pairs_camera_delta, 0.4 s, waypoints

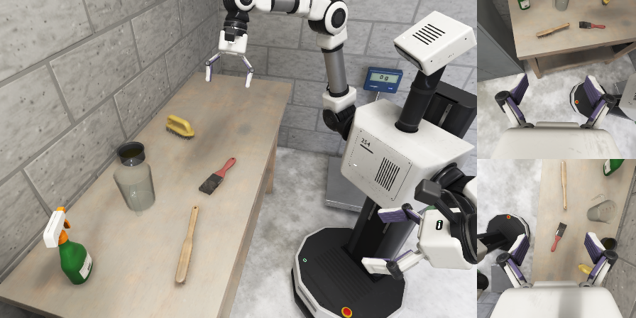R -30 -207 829, -15 95 27, -99 -15 -1, 96. L 231 137 510, -62 22 75, 52 -60 60, 96. Camera 1693, 0 -76 -65

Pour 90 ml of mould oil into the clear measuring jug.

R: position x=-31 y=+12 z=+20 rotation rx=+0.1 ry=+2.9 rz=+2.4 grip=-6 | L: position x=+0 y=+0 z=+0
